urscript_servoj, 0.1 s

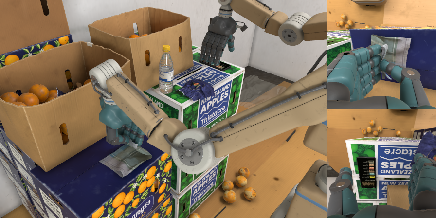R joints 59 21 50 20 -108 -87, 682 -310 1003, 0 0 -100, 0 100 0, 156, tips 0 -96 181, 43 93 184, 14 93 184, -14 93 184, -43 93 184. L joints 36 34 72 44 -107 -81, 585 370 936, 2 -20 -98, -8 98 -20, 0, tips 0 8 175, 43 -11 182, 14 -11 182, -14 -11 182, -43 -11 182. Torso joints 585. Camera -17 809 1569, 57 -59 -57, -72 -70 0
servoj([1.0282, 0.3752, 0.8646, 0.3536, -1.8873, -1.5237]) # right
rq_move(0) # right
set_thumb([0.000, -0.096, 0.181]) # right
set_index([0.043, 0.093, 0.184]) # right
set_middle([0.014, 0.093, 0.184]) # right
set_ring([-0.014, 0.093, 0.184]) # right
set_little([-0.043, 0.093, 0.184]) # right
servoj([0.6231, 0.5882, 1.2583, 0.7716, -1.8620, -1.4180]) # left
rq_move(255) # left
set_thumb([0.000, 0.008, 0.175]) # left
set_index([0.043, -0.011, 0.182]) # left
set_middle([0.014, -0.011, 0.182]) # left
set_ring([-0.014, -0.011, 0.182]) # left
set_little([-0.043, -0.011, 0.182]) # left
set_torso([0.585])

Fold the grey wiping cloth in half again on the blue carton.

servoj([1.0286, 0.3756, 0.8634, 0.3535, -1.8874, -1.5241]) # right
servoj([0.6447, 0.6838, 0.9732, 1.0233, -1.7434, -1.6076]) # left
set_thumb([0.000, -0.007, 0.168]) # left
set_index([0.043, -0.003, 0.178]) # left
set_middle([0.014, -0.002, 0.179]) # left
set_ring([-0.014, -0.002, 0.179]) # left
set_little([-0.043, -0.003, 0.178]) # left
